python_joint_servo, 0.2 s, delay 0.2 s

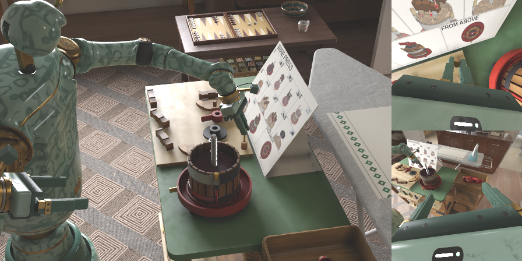R joints 9 56 78 136 -105 121 -52, 298 -378 451, 77 51 -38, 61 -75 26, 110. L joints 71 50 -67 80 -135 76 -9, 630 336 91, 39 -10 -92, -27 -96 -1, 14. Torso joints 281. Base. Camera 636 -1129 1172, -9 80 -60, 100 10 -3
right.servo_j([0.149, 0.976, 1.356, 2.370, -1.830, 2.104, -0.916])
right.gripper.move(0.110)
left.servo_j([1.239, 0.872, -1.164, 1.401, -2.348, 1.326, -0.156])
left.gripper.move(0.014)
torso.move(0.281)
base.move(0.000, 0.000, 0.000)

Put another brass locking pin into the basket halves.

left.servo_j([1.291, 0.892, -1.166, 1.435, -2.342, 1.390, -0.169])
left.gripper.move(0.000)
